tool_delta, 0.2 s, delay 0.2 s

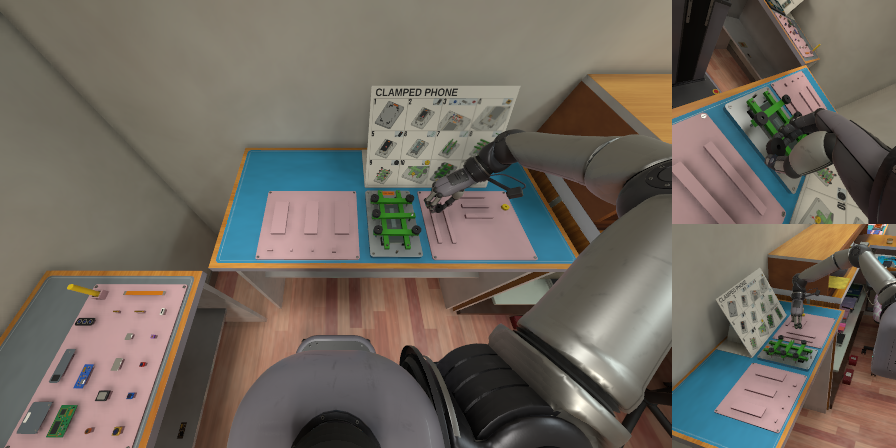R 278 500 354, 1 100 -3, -99 1 -14, 19, tips 12 23 104, 20 54 105, 5 54 105, -9 36 47. Base. Head 0 59. Camera 602, 0 86 51, 100 0 0

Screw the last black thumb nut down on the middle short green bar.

R478548523501500477485t501510498i499494498m500497499r500500500 B500500500
